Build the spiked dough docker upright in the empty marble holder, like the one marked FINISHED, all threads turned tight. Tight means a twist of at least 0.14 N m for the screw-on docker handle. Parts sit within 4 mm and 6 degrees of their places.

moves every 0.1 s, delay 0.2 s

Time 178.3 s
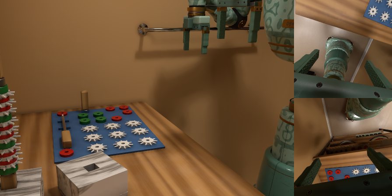C516 R546535534499600501541501409110e597505579 L559517446501600499458501591110e594464385

hold
B501500503
B503499511
B505497522
B508496533
B511495543
B514494552
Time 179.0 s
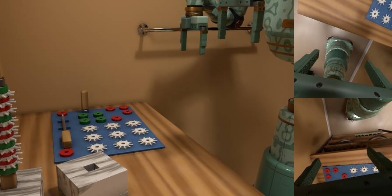C516 R542535529499600500546501411110e593505577 L559517443501600499454501589110e596464383

B516493559
B517492566
L500500500 B518491572
B519491575
B520492577
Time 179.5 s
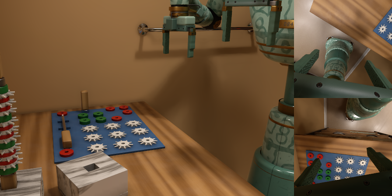C516 R523536504499600500566501425110e559505562 L561517424501600500434501575110e613464375

B521492578
B521491578
B519491575
B518492570
B517493565
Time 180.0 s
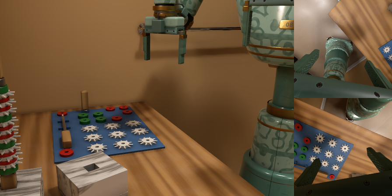C516 R510536468499600500585501448110e528505535 L570517403501600500415501552110e634464372

B515493558
R501499500 B513494550
B510495540
B507497530
B505498520
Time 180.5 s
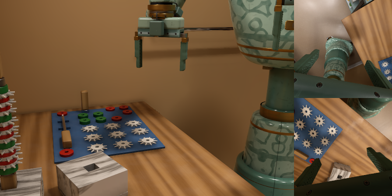C516 R508536444499600500594501465110e513505514 L579517391501600500406501534110e647464373

B503499509
hold
hold
hold
hold
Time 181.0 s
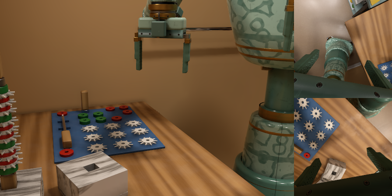C516 R508535437499600500595501470110e509505506 L582517389501600500405501530110e652464374

hold
R493502504500500500460
R484504509500500500460
R472507516500500500460
R463510521500500500480
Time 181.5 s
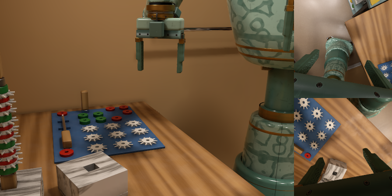C516 R505536439499600500595501470070e511505508 L582517389501600500405501530110e652464374

R457512523e518505510
R454512524e519507504
R454512524498497501500e520509498
R454513524495493501500e520512491
R455513523492489501500e518513484
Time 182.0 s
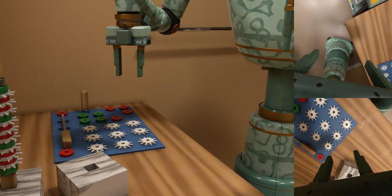C516 R485542450500600499596499471050e517507512 L582517389501600500405501530110e652464374

R455512522490486501500e511510479
R455512522489484501500e501506477
R455512521488483501500e490503476
R455512521488483501500e479498477
R455511521488483501500e470492479
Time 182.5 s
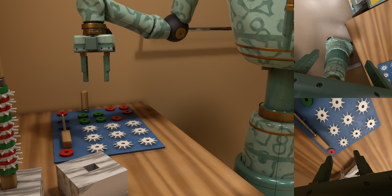C516 R460548463503598481600496495050e524512504 L582517389501600500405501530110e652464374

R457510520488483501500e463486481
R460510519489485501500e459481483
R470507514492489501500e465480487
R481504509495492501500e475484492
R490501505
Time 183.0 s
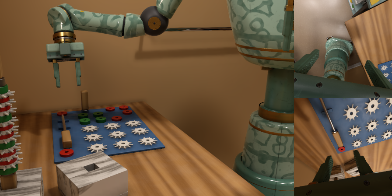C516 R436555474512591461596499527050e503504492 L582517389501600500405501530110e652464374

hold
hold
hold
R500500500
R500505500e498505486 L500505500e498487494
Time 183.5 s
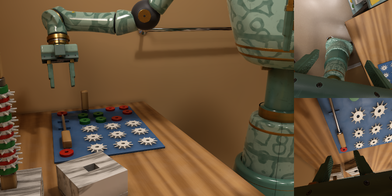C516 R434555476513591460595500530050e499502491 L582517389501600500405501530110e652464374

R500513500e496512474 L500513500e496478490
R500520499e494516471 L500520499e495482491
R500523499e493515473 L499523500e494490494
R501523499e493513475 L499522500e493493495
R501518500e492511477 L500517500e494493496
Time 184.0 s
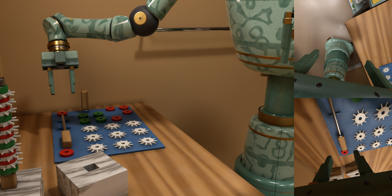C516 R433562476512591459595500530050e498506483 L582524389501600500404501529110e650458371

R500510500e492507479 L501509500500501500500e495489498
R500502500e494500485 Le496488499
Re497497493
hold
R501500500
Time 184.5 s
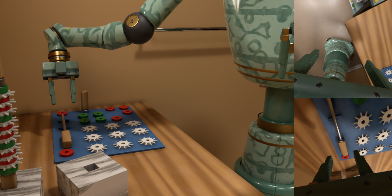C516 R433569475512591459595500530050e494511471 L582530389501600500405501530110e647453370

hold
R500504498 L500500500
R501512495500499500500
R502521492
R503530489
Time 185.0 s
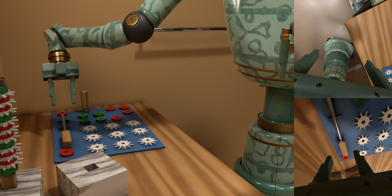C516 R434571474513591460595500531050e494510470 L582530389501600500405501530110e646453370

R503534487
R503532486
R503528488
R503524490
R503517493
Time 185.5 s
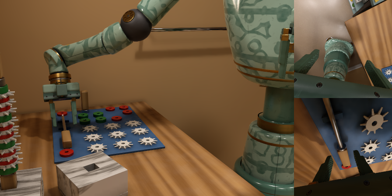C516 R435588468513590460595500531050e492508472 L582530389501600500405501530110e646453370

R502511495
R501506498
R500502500
hold
hold
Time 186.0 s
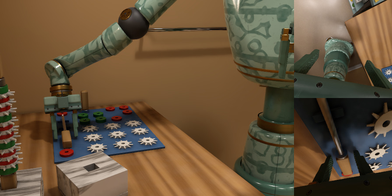C516 R436594465513591460595500531050e490507474 L582530389501600500405501530110e646453370

R500499500500500500460
R501500500500500500460
R501500500500500500462
hold
hold
hold
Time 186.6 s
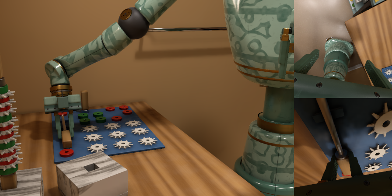C516 R436594465513591460595500530025e490508474 L582530389501600500405501530110e646453370

R500495501
R500488500
R500478500
R500470500
R501466500
R500464499
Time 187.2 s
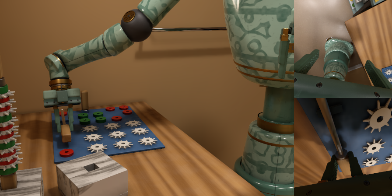C516 R436587465513591460595500530025e493509470 L582530389501600500405501530110e646453370

R500464499e506503492
R500464500
R500465500
R500465500
R504467500501499500500
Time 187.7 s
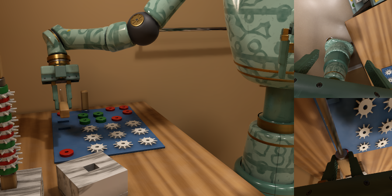C516 R436566465512591460595500530025e497511462 L582530389501600500405501530110e646453370

R509469500504499502500
R517474498510498505500e522514493
R525479496515496507500e530510475
R531482495517495509500e537508468
R532485494519494510500e542512478
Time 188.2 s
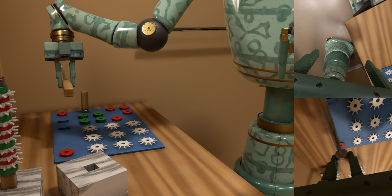C516 R441552464508595471594502533025e503515461 L582530389501600500405501530110e646453370

R531487494519492510500e544516491
R528489493517490511500e543516501
R525490491516489512500
R523492490516489512500
R521493488515488513500
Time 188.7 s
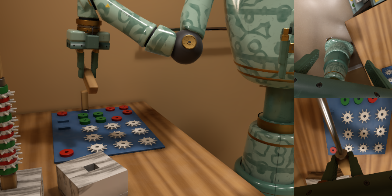C516 R457544460488599504588508548025e526522452 L582530389501600500405501530110e646453370

R519494487513487514500
R516495486512486514500e527511533
R515496485511486514500e516510542
R513498483510486514500e511507543
R511499482508485515500e505504541
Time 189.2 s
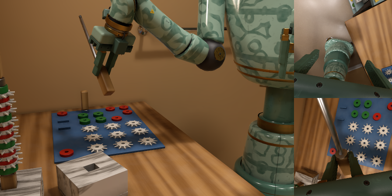C516 R468540452457587524568514572025e546530470 L582530389501600500405501530110e646453370

R510499481507485515500e500503540
R509500481506484515500e498501535
R508501479505484515500
R507501478504483514500
R507503475503481510500
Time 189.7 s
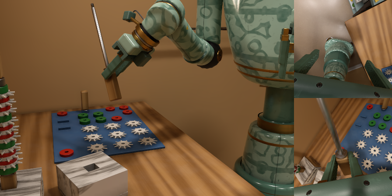C516 R474540442430569520543518589025e548531486 L582530389501600500405501530110e646453370

R507506473501479506500
R507509471500478503500
R507510470500477501500
R506510469500477500500
R506511468500477500500
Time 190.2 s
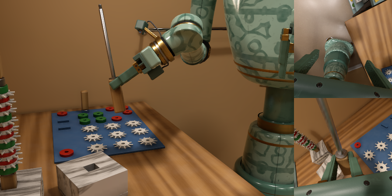C516 R479545425419558489500519598025e539529500 L582530389501600500405501530110e646453370

R504512468500476500500
R503513469500477500500
R502513469499477500500
R502511471499479500500
R501508479500484500500
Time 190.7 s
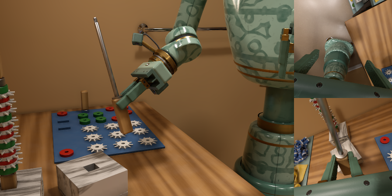C516 R482552407432558455458519589025e525526504 L582530389501600500405501530110e646453370

R500504487500489501500
R498501494
hold
R498498500500500500500
hold
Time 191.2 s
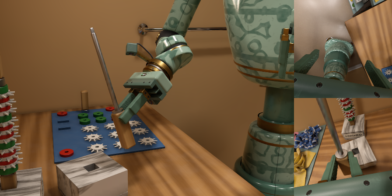C516 R483555401441558444443519580025e520524504 L582530389501600500405501530110e646453370

hold
hold
hold
R492502498
R483506496499499501500
R477509495
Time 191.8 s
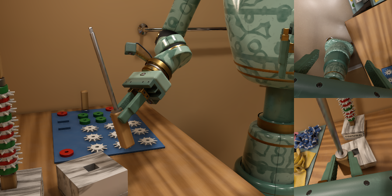C516 R482555400441558444443519580025e519524503 L582530389501600500405501530110e646453370

R475510494
R474510494
R476509495500499501500
R481508496
R487508498
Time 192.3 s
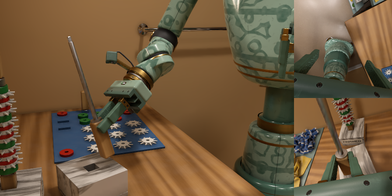C516 R469561397441557443442519579025e513522499 L582530389501600500405501530110e646453370

R493506499
R497505501
R498504501
R497502501
R496500501
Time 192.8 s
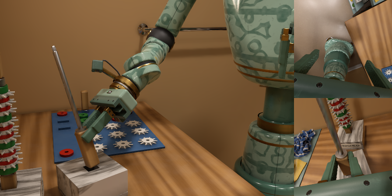C516 R463564396441557443442519579025e512522498 L582530389501600500405501530110e646453370

R497499501500500501500
R500500500500500505500
R503501500501500509500
R506503500501500511500
R507503500501500511500
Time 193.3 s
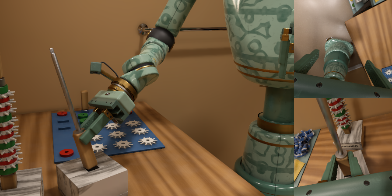C516 R462565396438554443441516579025e514523497 L582530389501600500405501530110e646453370

R506503500501500509500
R505502500501500507500
R504501500
R502500500500500502500
R501500500
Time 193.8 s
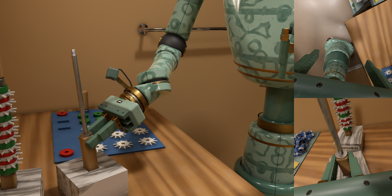C516 R465567396430544444439504579025e523527495 L582530389501600500405501530110e646453370

hold
hold
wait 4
R502500501
R502502501500499501500
R503506501501499502500
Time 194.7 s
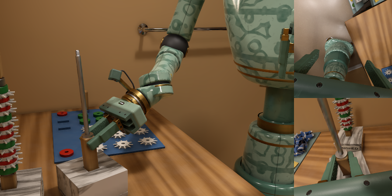C516 R466567396429544444439503579025e523527495 L582530389501600500405501530110e646453370

R504508500501500503500
R503511500
R502513501
R502514501
R502514501
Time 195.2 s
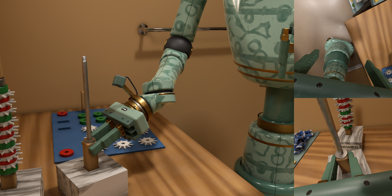C516 R466571396428541444439500579025e526528493 L582530389501600500405501530110e646453370

R502511500
R502508500501499499525
R502505500
R501502501
hold
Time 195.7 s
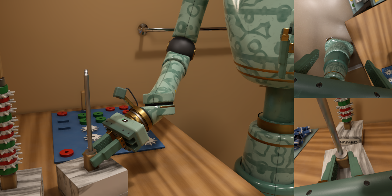C516 R467577396428541444439500579034e528529491 L582530389501600500405501530110e646453370

hold
hold
hold
hold
hold
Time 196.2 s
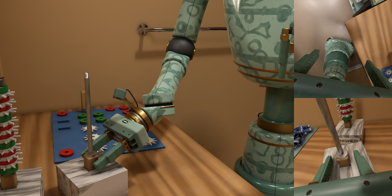C516 R467578396429542444438500579050e528529491 L582530389501600500405501530110e646453370

hold
R505498504
R510496509500501500500
R513494517500502500500e507499518
R511493525500504499500
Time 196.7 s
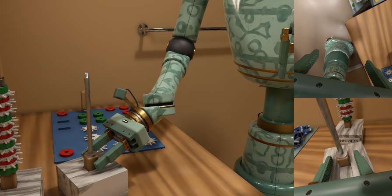C516 R468577397428542444439500579050e529529493 L582530389501600500405501530110e646453370

R498495532500508498500
R482498537500512496500
R471500539500515495500
R465501541501517495500
R463500542501518495500
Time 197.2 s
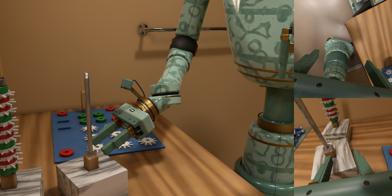C516 R467575413423546455451503587050e531527504 L582530389501600500405501530110e646453370

R465500543501518495500
R468500543501517495500
R472500544500517495500
R482501548500517495500
R492501551501517495500e502494516
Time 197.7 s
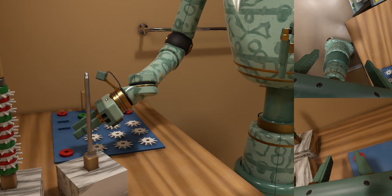C516 R449575434418553479478505597050e527525507 L582530389501600500405501530110e646453370

R498500554501518495500
R501499555501518495500
R504500556501517495500
R504500556501517495500
R502501555501518495500e505493516
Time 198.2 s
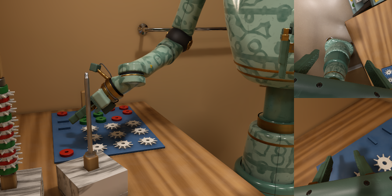C516 R445576465422562508514505599050e531521518 L582530389501600500405501530110e646453370

R501504554501518495500e502493513
R497508550501516495500e499495508
R494511544501515495500e496497503
R494510532501512496500
R495507520500507498500
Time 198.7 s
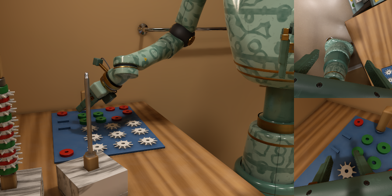C516 R445578494435569531544501590050e532518524 L582530389501600500405501530110e646453370

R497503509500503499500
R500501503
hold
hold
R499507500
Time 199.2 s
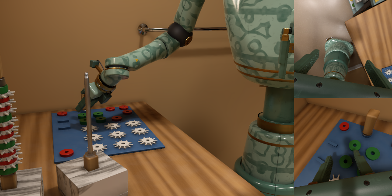C516 R443581502440571538553500585050e531518524 L582530389501600500405501530110e646453370

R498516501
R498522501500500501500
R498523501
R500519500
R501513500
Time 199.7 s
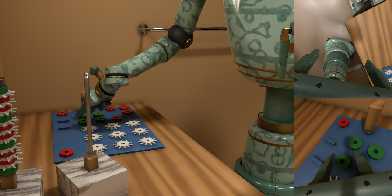C516 R442590502440570538553500585050e530521519 L582530389501600500405501530110e646453370

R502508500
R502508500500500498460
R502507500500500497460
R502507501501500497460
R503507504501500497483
